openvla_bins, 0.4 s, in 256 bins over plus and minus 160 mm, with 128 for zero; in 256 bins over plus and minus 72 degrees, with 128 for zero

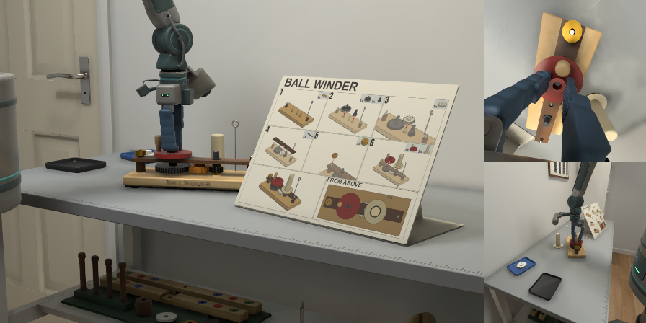R -161 -37 1781, 0 99 17, 22 -17 96, 27. Base. Camera 367, -1 -98 -18

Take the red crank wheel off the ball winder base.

128 110 125 128 128 128 48 128 128 128
